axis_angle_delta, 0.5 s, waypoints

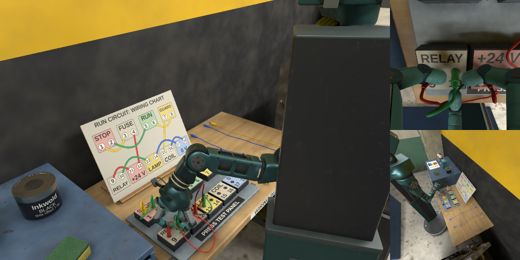R -54 376 57, 0 0 -100, 56 -83 0, 23, tips 0 -22 137, 17 10 135, -16 9 135. Base. Camera -673 115 757, 84 26 -48, 27 -96 -4

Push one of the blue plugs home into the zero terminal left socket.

position: 1.2 -0.7 7.9; rotation: 0.18 -0.76 0.63 26.5; gripper: 2.5; thumb: 0.0 0.2 0.0; index: 0.0 0.0 0.2; middle: -0.2 0.2 0.2
base: 0.0 0.0 0.0
